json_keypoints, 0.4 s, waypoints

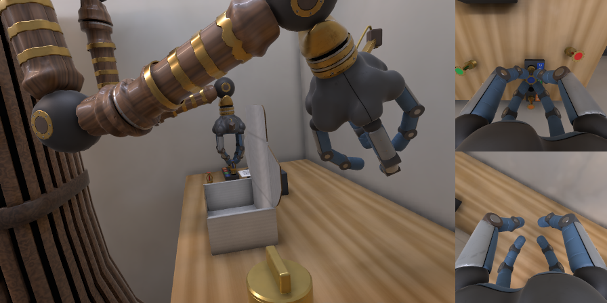R 660 -367 207, 53 31 -79, -13 -89 -43, 46, tips 0 -33 179, 33 0 179, 0 33 179, -33 0 179. L 484 275 83, 0 0 -100, -69 -72 0, 20, tips 0 21 179, 21 1 179, 0 -19 179, -19 0 179. Base. Camera 376 -777 319, 9 98 -19, 99 -11 -11
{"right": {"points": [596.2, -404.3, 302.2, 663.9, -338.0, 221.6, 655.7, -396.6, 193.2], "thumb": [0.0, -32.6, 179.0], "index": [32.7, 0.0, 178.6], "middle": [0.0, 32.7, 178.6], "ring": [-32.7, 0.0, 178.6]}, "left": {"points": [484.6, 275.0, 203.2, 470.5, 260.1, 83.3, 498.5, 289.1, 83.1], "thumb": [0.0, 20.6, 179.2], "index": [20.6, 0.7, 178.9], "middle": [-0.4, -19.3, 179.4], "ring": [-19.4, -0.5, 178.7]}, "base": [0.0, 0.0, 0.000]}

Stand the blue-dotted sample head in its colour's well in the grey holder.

{"right": {"points": [595.7, -404.2, 302.4, 663.5, -337.8, 221.9, 655.2, -396.7, 193.3], "index": [33.0, 0.0, 179.3], "middle": [0.0, 33.0, 179.3], "ring": [-33.0, 0.0, 179.3]}, "left": {"points": [483.0, 274.3, 185.2, 474.1, 264.7, 65.3, 491.9, 283.1, 65.2], "thumb": [0.0, 12.1, 174.6], "index": [8.0, -1.0, 172.7], "middle": [0.6, -5.7, 172.5], "ring": [-7.6, 1.0, 172.7]}, "base": [-0.1, -0.2, 0.000]}
